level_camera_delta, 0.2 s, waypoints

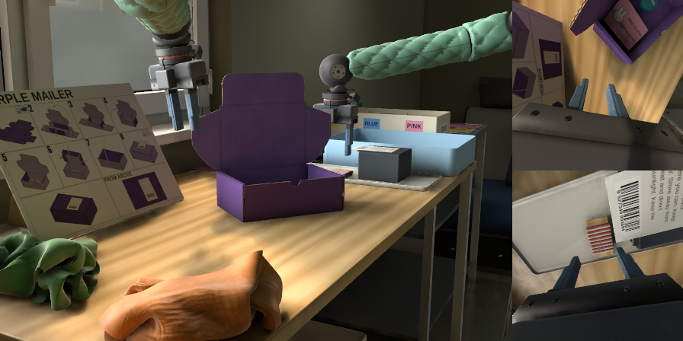R 209 260 1604, 0 100 0, 86 0 -51, 66. L -137 142 1198, 13 99 7, 81 -7 -59, 34. Base. Camera 338, 0 19 98, 100 0 0

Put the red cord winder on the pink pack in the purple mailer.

R504536495500500500497 L500500500 B500500500
